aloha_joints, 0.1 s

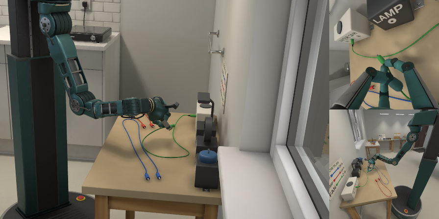R joints -14 20 87 80 -83 109, 462 308 829, -5 67 -74, 5 -74 -67, 16, tips 0 29 105, 9 5 151, -8 5 151. Torso joints 581. Base. Camera 1716 -824 1487, -71 62 -33, 65 76 5
[-0.249, 0.352, 1.524, 1.388, -1.447, 1.905, 0.11, 0.000, 0.029, 0.105, 0.009, 0.005, 0.151, -0.008, 0.005, 0.151, 0.581, 0.000, 0.000, 0.000]

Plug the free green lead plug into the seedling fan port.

[-0.202, 0.324, 1.573, 1.341, -1.341, 1.941, 0.01, 0.000, 0.029, 0.105, -0.004, -0.002, 0.144, 0.004, -0.002, 0.143, 0.581, 0.000, 0.000, 0.000]
